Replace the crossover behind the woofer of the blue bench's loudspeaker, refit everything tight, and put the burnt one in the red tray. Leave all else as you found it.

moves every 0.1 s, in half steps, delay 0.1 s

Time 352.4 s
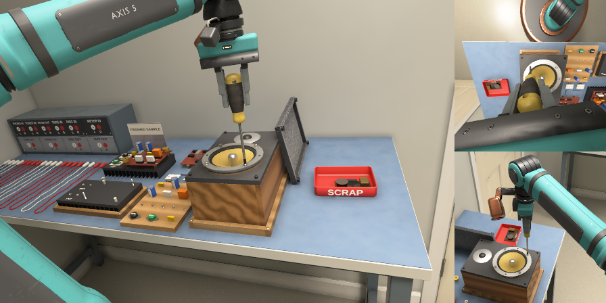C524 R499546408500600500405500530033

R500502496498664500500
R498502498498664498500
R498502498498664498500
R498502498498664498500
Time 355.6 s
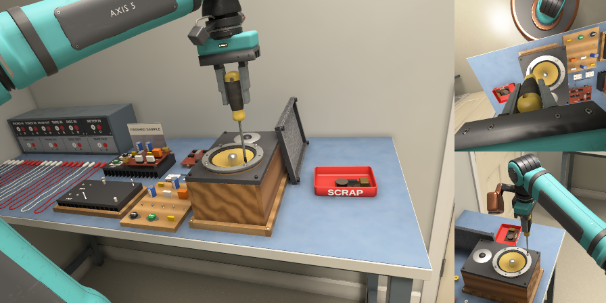C524 R499545408501600500403501524033

R498498498500338502500
R498498498500338502500
R498498498500338500500
R500498498500338500500
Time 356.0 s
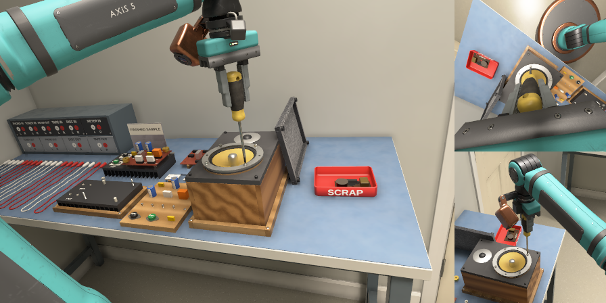C524 R499545408501600500417501445033

R500498498500342500500
R500502498500376500500
R500508498500422500500
R498510498500462500500
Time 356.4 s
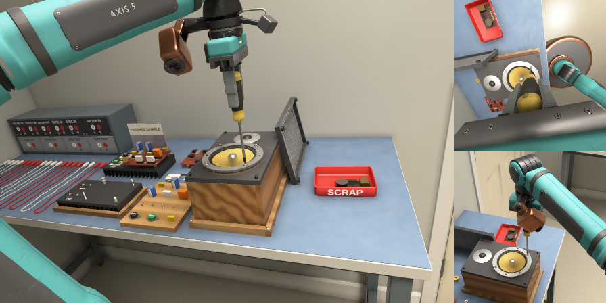C524 R499545408500600501482501402033

hold
hold
hold
R500502498
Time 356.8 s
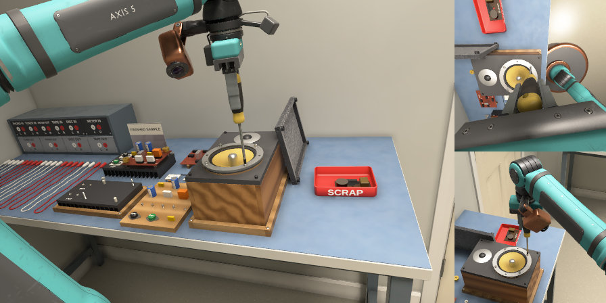C524 R499546408500600501488501401033

hold
R500502498500504500500
R500502498500536500500
R500502498500580500500
R500502498500620500500
R500502498500642500500
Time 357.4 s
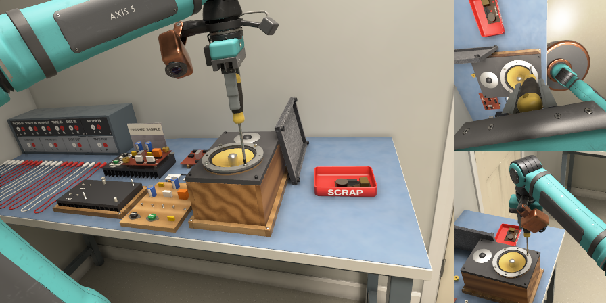C524 R499546408501600501476501403033

R500502498500652500500
R500502498500656500500
R500502498500658500500
R500502498500658500500
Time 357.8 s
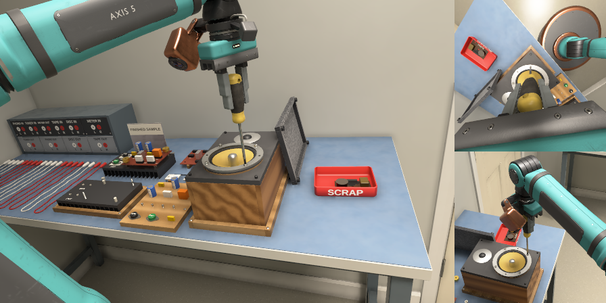C524 R499546408501600500417501444033

R500502496500658500500
R500502496500658500500
R500502496500658500500
R500502498498658498500
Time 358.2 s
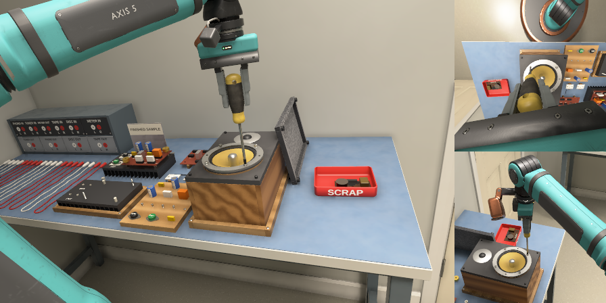C524 R499546408500600500402500520033

R498502498498658498500
R498502498498656498500
R500502496498622498500
R500502496498580500500
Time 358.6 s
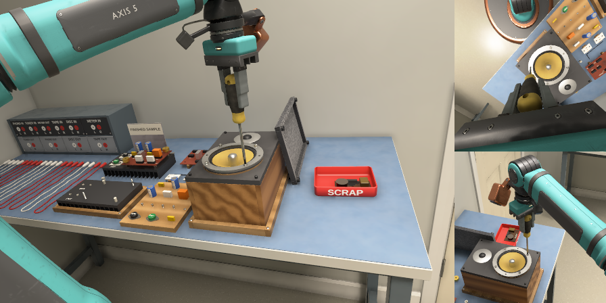C524 R499546408500600500453500588033

hold
hold
hold
hold
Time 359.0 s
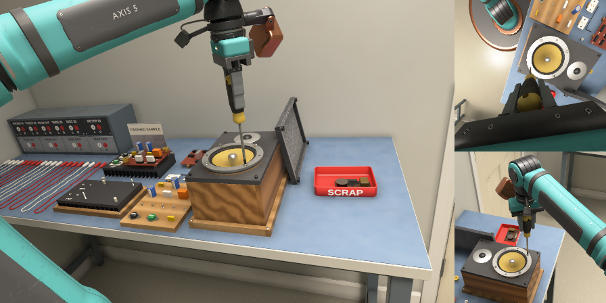C524 R499546408500600500475500597033

R500502496498546500500
R500502496498586500500
R498502496498622500500
R498502498498632500500
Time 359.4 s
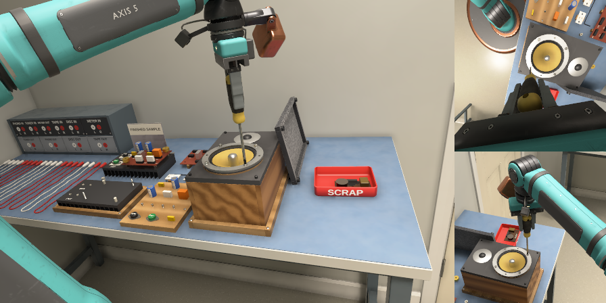C524 R499546408499600500496500600033

R498502498498606500500
hold
hold
hold
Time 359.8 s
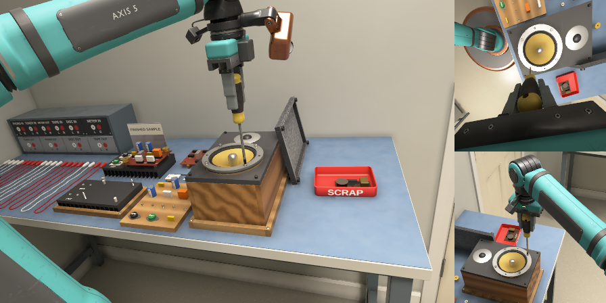C524 R499546408499600500542500591033

hold
hold
R500502496500498500500
R500498496500490500500
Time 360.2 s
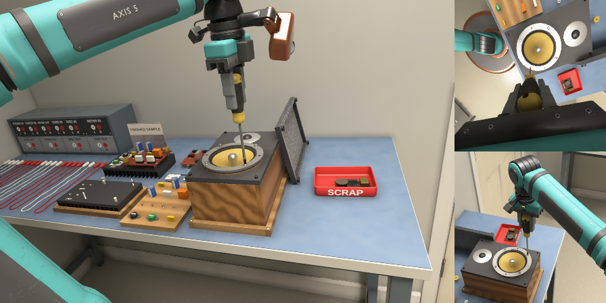C524 R499546408499600500546500589033

R500484496498488500500
R498468498498488500500
R496452502498486500500
R492450510500474500500
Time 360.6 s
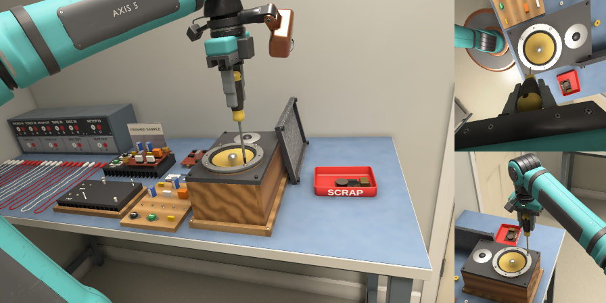C524 R499543408499600499540501592033

R487460522502440500500
R481474533502404500500
R477484541502370500500
R475490543502350502500
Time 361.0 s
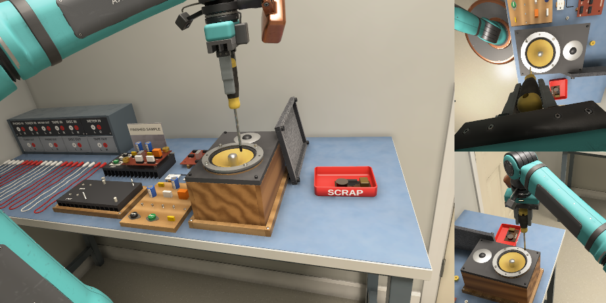C524 R497539411500600499511501599033

R475494543502338502500
R477496541502334502500
R479496539502332502500
R479496537502330502500
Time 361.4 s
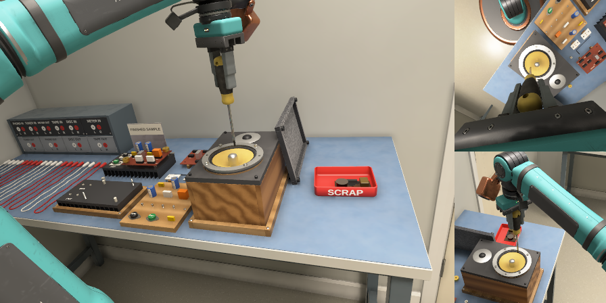C524 R494538418500600499435501576033

R479496537502330502500
R479496537502330500500
R479496537502330500500
R479496537502330500500
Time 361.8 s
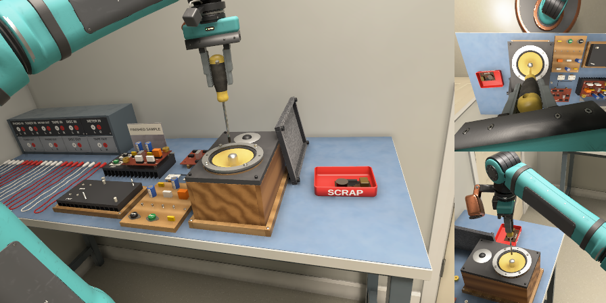C524 R491538424500600500400500499033

R479496539502330502500
R479496541500330500500
R477496543500330500500
R475496545500334500500
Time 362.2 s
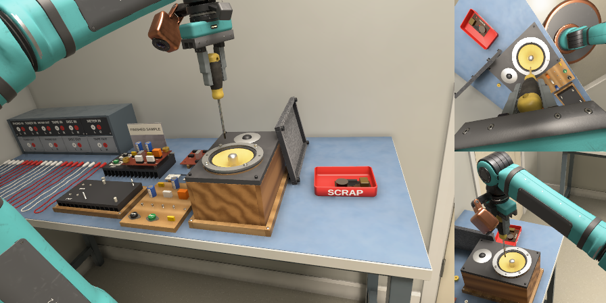C524 R489537430500600501436501423033

R475498543500350500500
R477498539500374500500
R481504529500414500500
R489510518502450500500
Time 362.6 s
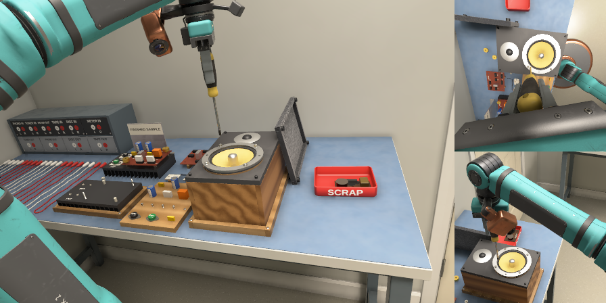C524 R485537437500600501507501400033

R492510510502476500500
hold
R498502500
hold
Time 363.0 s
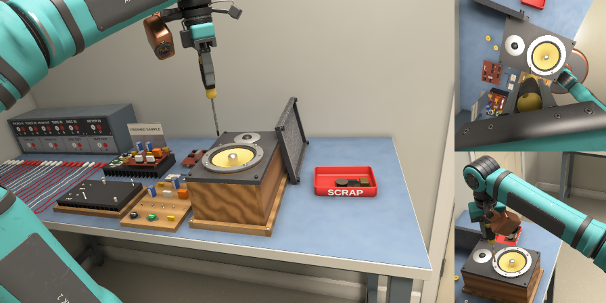C524 R484539439500600501522501402033

hold
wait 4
R500510498
R498524500498498500500
R498530500
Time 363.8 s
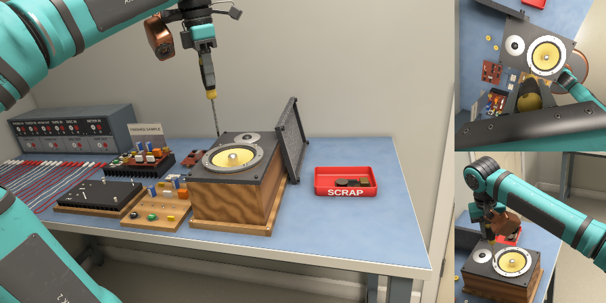C524 R484540439500600501522501403033

R498528500
R498522498
R500518498500508500500
R500512498500546498500
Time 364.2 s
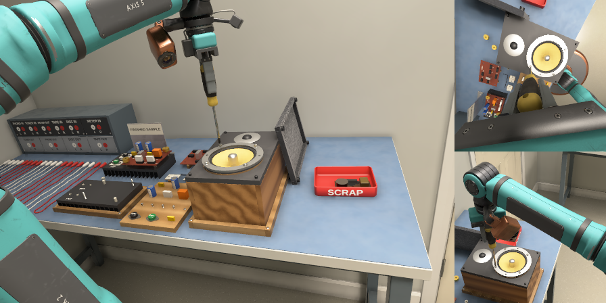C524 R484545439500600500523500403033

R500506498502592498500
R498502498500630500500
R500502498500650500500
R500502498500658500500
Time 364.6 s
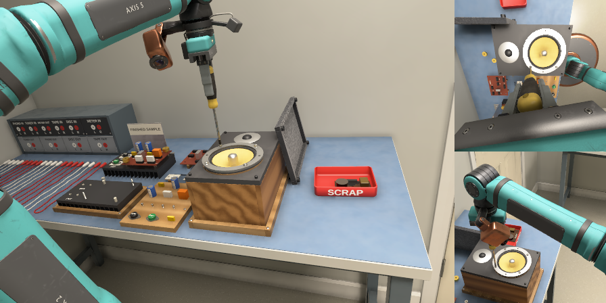C524 R484545439501600500480500402033

R500500496500662500500
R500500496502662498500
R500500496502662498500
R498500498500634498500
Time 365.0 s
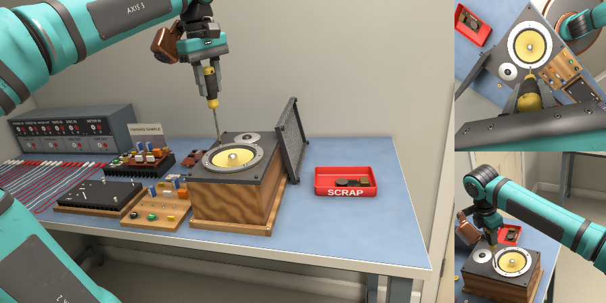C524 R484545439501600500415500448033

R500500498500590498500
hold
hold
hold
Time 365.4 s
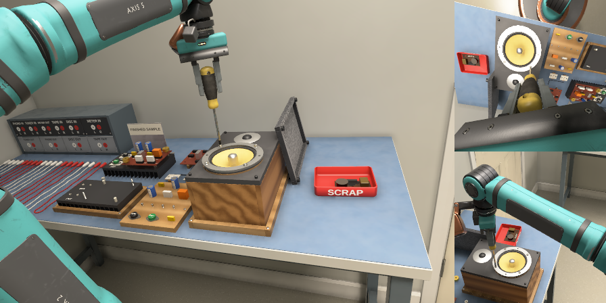C524 R484545439501600499400501493033

hold
hold
R500500498500508500500
R500500498500546500500
R500502498500590500500
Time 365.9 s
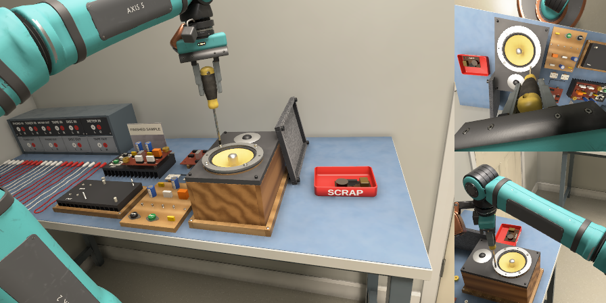C524 R484545439501600499400501496033

R500502498500628498500
R498502498500648498500
R498502498500656498500
R498502498500660498500
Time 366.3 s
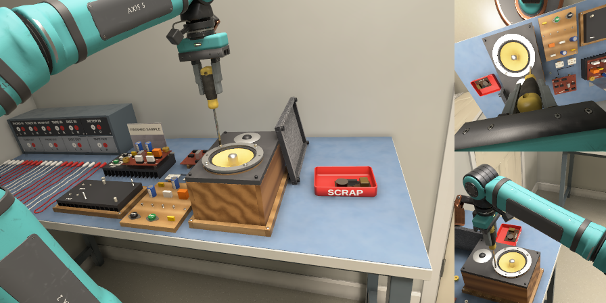C524 R484545439500600499416501554033

R500502498500662500500
R500502498500662500500
R500502498500662500500
R498502498498662500500
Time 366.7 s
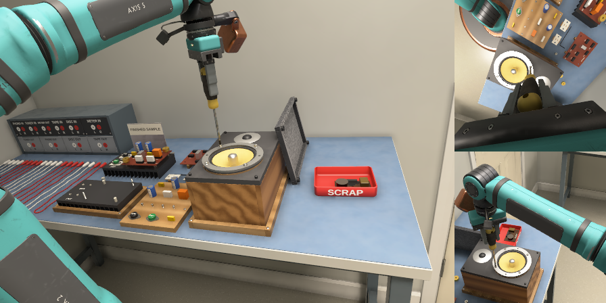C524 R484545439500600500482500598033

R498502498498662500500
R498502498498662500500
R498502498500662500500
R498502498500662500500
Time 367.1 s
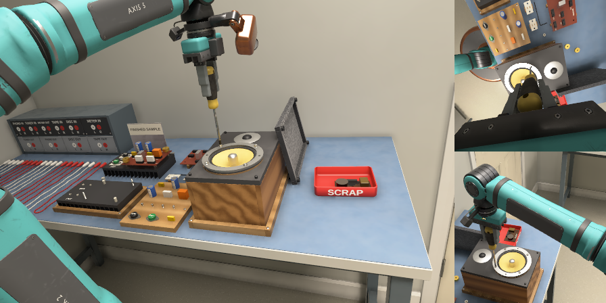C524 R484545439499600500552500585033

R498500498500644500500
R500492498500602502500
R500488498500540502500
R500488498500466502500
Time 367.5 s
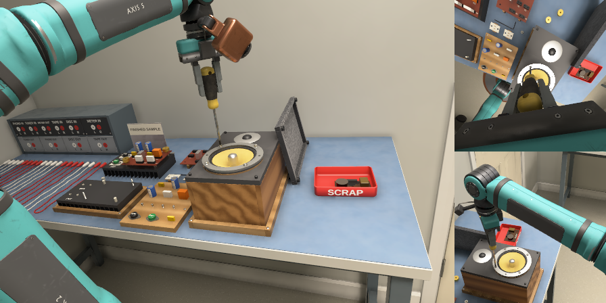C524 R484546439500600500596500527033

R498490498500404500500
R498494498500366500500
R498496498500348500500
R500498498500344500500
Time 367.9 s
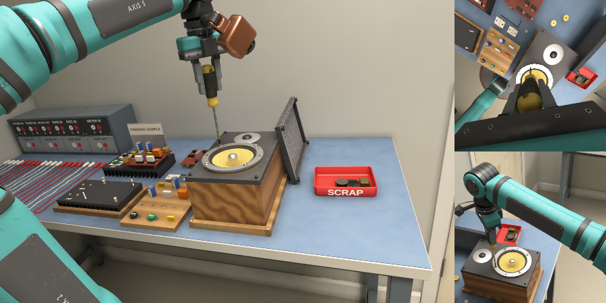C524 R484544439499600500585501553033

R500498498500340500500
R500498498502340500500
R498498498502340500500
R498498496502340500500
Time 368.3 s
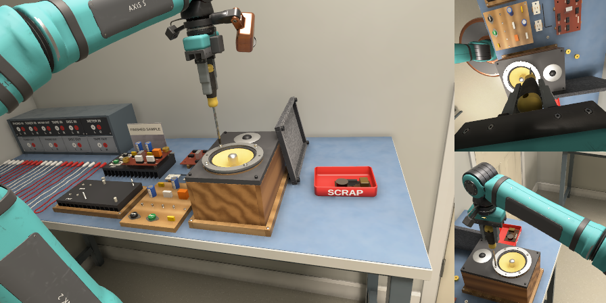C524 R484544439499600499510501599033

R498498496500338500500
R500498498500338500500
R500496498500338500500
R500496498500340502500
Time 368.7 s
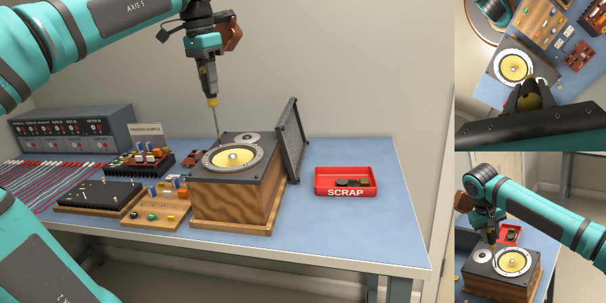C524 R484544439500600499442501581033

R500496498500340502500
R500498498500340502500
R500498498500338500500
R500498498500338500500
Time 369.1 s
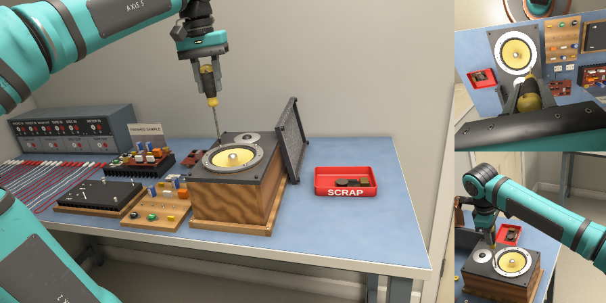C524 R484544439501600499400501502033

R500498498500338500500
R500498498500338502500
R498498498500338502500
R498496498500340502500
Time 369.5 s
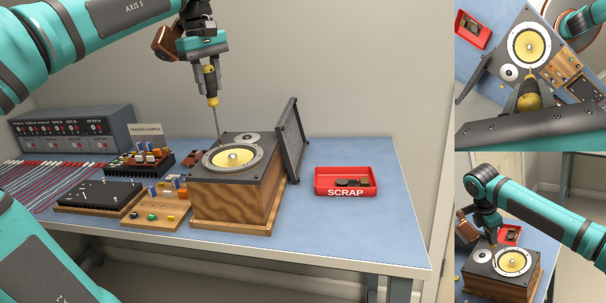C524 R485544439501600500431501428033

R498496498500340500500
R498498498500352500500
R500506498500394500500
R500512498500438500500
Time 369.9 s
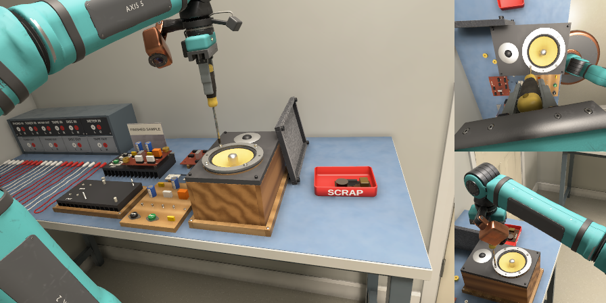C524 R484544439500600501495501400033

hold
hold
hold
hold
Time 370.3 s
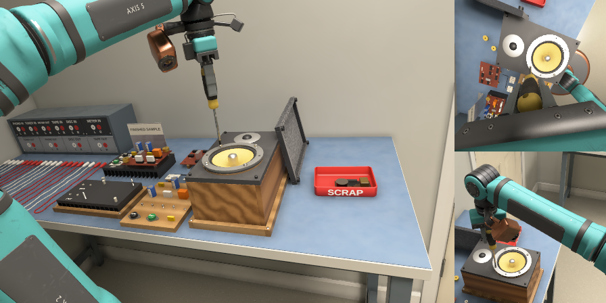C524 R485546439500600501522501402033

hold
R498502498500546500500
R498502498500592500500
R498502498500634500500
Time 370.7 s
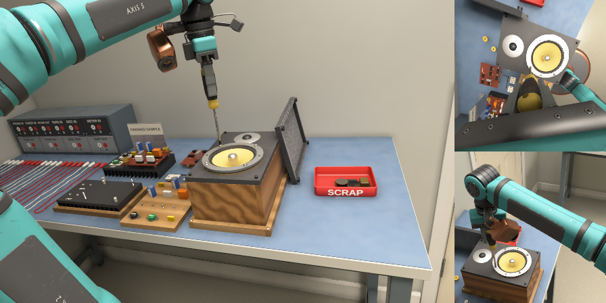C524 R484546439501600501508501400033

R500502498500652500500
R500502498500660500500
R500502498500662500500
R500502498500664500500
